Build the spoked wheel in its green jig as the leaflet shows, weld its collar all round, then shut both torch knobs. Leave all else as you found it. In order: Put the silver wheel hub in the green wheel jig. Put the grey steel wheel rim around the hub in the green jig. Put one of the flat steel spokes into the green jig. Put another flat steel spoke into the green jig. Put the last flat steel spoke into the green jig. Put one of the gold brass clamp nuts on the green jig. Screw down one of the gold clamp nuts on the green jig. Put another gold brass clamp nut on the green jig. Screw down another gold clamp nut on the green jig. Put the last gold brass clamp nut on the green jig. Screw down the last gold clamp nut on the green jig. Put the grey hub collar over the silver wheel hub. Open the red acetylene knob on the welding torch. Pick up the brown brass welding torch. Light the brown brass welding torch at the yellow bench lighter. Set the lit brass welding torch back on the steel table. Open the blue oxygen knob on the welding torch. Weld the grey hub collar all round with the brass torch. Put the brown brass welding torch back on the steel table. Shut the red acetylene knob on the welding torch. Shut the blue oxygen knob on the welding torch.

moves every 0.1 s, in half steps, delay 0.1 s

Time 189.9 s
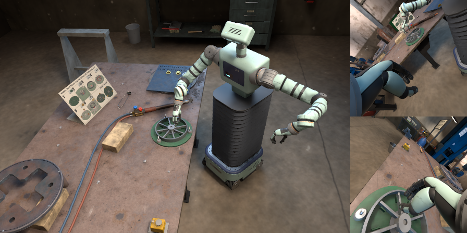C543 R486812575508600495449499414020t513523604i518556605m503555606e499797666 L625785495500600500598500479019t513476604i518444606m503445605e691756543

B523508502
B536512503
B541514504
B537513503
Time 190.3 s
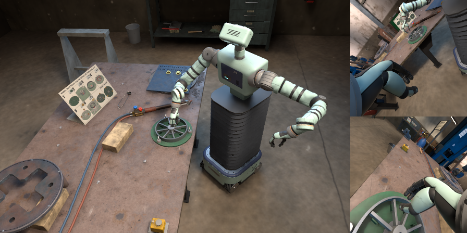C543 R479813562508600495450499414020t513523604i518556605m503555606e490797653 L618785483500600500598500480019t513476604i518444606m503445605e683756531

B526509502
hold
R509486518
hold
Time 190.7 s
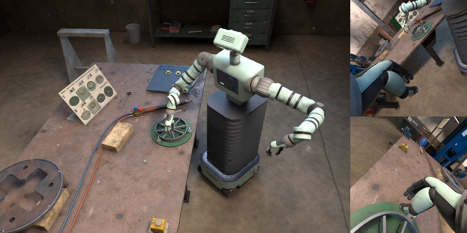C543 R476812556507600494450499413020t513523604i518556605m503555606e487797647 L615784478500600499598500481019t513476604i518444606m503445605e681756527

hold
hold
hold
hold
